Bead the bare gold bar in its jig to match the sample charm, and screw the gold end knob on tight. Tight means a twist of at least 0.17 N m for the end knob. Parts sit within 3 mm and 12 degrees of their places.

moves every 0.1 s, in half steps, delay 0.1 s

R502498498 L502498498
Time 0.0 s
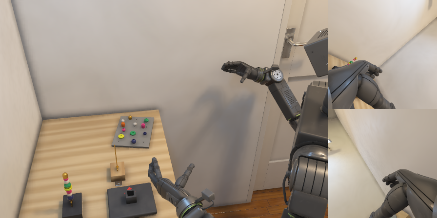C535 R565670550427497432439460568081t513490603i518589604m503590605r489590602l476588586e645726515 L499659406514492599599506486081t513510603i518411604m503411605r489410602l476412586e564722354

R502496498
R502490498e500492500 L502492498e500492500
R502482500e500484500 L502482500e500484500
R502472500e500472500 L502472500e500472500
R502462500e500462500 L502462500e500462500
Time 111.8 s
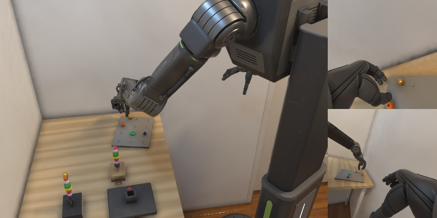C535 R563674533451586486425466556081t513490603i518589604m503590605r489590602l476588586e654632475 L452710541502600501557500418025t513479605i520442605m505442605r492466555l482467550e483636455

hold
hold
hold
hold
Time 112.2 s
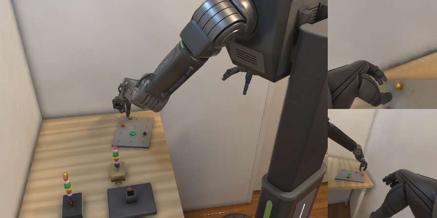C535 R563674533450586486425466556081t513490603i518589604m503590605r489590602l476588586e654631475 L452712543500600500556500417025t513479605i520442605m505442605r492466555l482467550e485636459

hold
hold
L501500496
hold
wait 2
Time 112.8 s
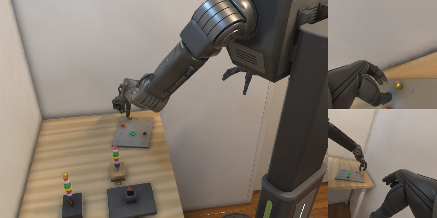C535 R563674533450586486425466556081t513490603i518589604m503590605r489590602l476588586e654632475 L452712542500600500556500417025t513479605i520442605m505442605r492466555l482467550e485636458

L512506504
L520516512
L528528517
L528536517
L520534512
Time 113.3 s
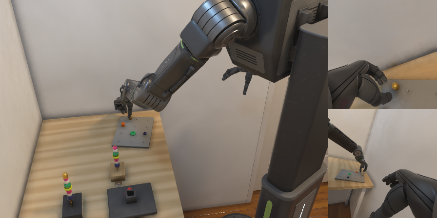C535 R563674533451586486425466556081t513490603i518589604m503590605r489590602l476588586e654632475 L454714543500600500556500417025t513479605i520442605m505442605r492466555l482467550e487636461

L513526506
L506514501
hold
hold
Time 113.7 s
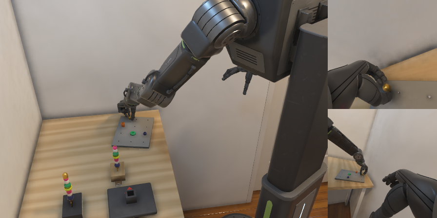C535 R563674533450586486425466556081t513490603i518589604m503590605r489590602l476588586e654632475 L457719545500600500556500417025t513479605i520442605m505442605r492466555l482467550e490636465

hold
hold
Lt500495500i500505500m500505500
hold
Lt500495500i500505500m500505500
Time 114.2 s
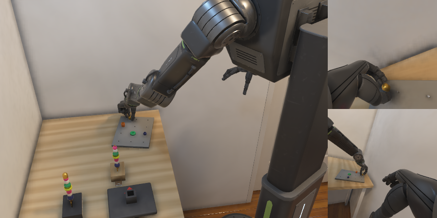C535 R563674533450586486425466556081t513490603i518589604m503590605r489590602l476588586e654632475 L457720545500600500556500417020t513477605i520444605m505444605r492466555l482467550e490636465

Lt500495500i500505500m500505500
Lt500495500i500505500m500505500
Lt500495500i500505500m500505500
Lt500498499i500501499m500501499
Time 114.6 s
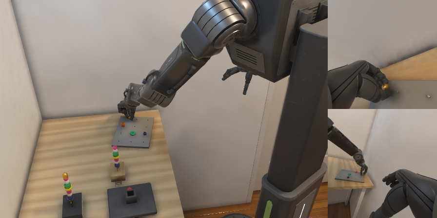C535 R563674533450586486425466556081t513490603i518589604m503590605r489590602l476588586e654632475 L457719545500600500556500417011t513473605i520449606m505450605r492466555l482467550e490636465

Lt500493498i499503499m500502499
Lt501489496i499505498m500504498r500500498l500500498
Lt501487496i499506498m499506498
L500494498m499506497r500500497
